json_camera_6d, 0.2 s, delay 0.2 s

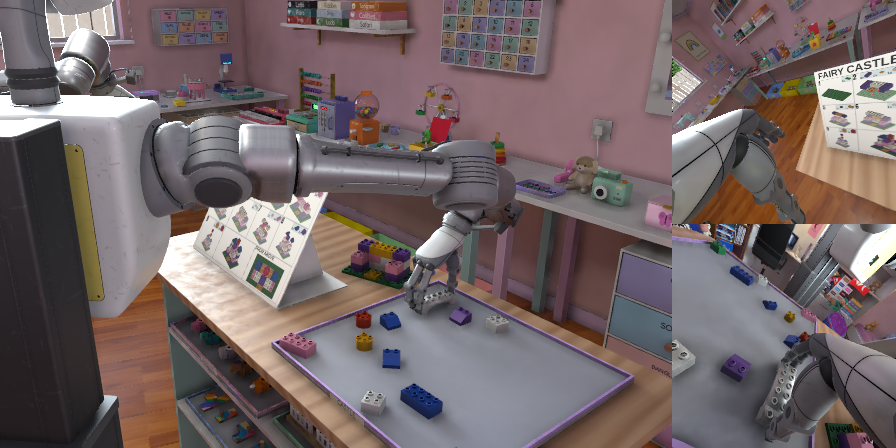R 211 156 1288, 0 93 36, -83 20 -52, 89, tips 10 -1 134, 26 104 136, 7 105 135, -11 45 62. L -463 -179 1358, 0 93 36, -10 35 -93, 104, tips 9 10 133, 25 -112 135, 6 -113 135, -11 -113 131. Base. Camera 634, 0 -93 -36
{"right": {"position": [0.211, 0.156, 1.288], "rotation": [0.555, 0.298, -0.777, -0.832, 0.197, -0.518], "gripper": 0.089, "thumb": [0.010, -0.001, 0.134], "index": [0.026, 0.104, 0.136], "middle": [0.007, 0.105, 0.135], "ring": [-0.011, 0.045, 0.062]}, "left": {"position": [-0.463, -0.179, 1.358], "rotation": [0.995, 0.040, -0.094, -0.102, 0.353, -0.930], "gripper": 0.104, "thumb": [0.009, 0.010, 0.133], "index": [0.025, -0.112, 0.135], "middle": [0.006, -0.113, 0.135], "ring": [-0.011, -0.113, 0.131]}, "base": [0.000, 0.000, 0.000]}

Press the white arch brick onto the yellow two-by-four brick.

{"right": {"position": [0.211, 0.143, 1.283], "rotation": [0.555, 0.298, -0.777, -0.832, 0.197, -0.518], "gripper": 0.074, "thumb": [0.013, 0.048, 0.128], "index": [0.024, 0.079, 0.136], "middle": [0.006, 0.079, 0.133], "ring": [-0.011, 0.045, 0.061]}, "left": {"position": [-0.463, -0.179, 1.358], "rotation": [0.995, 0.040, -0.094, -0.102, 0.353, -0.930], "gripper": 0.104, "thumb": [0.009, 0.010, 0.133], "index": [0.025, -0.112, 0.135], "middle": [0.006, -0.113, 0.135], "ring": [-0.011, -0.113, 0.131]}, "base": [0.000, 0.000, 0.000]}
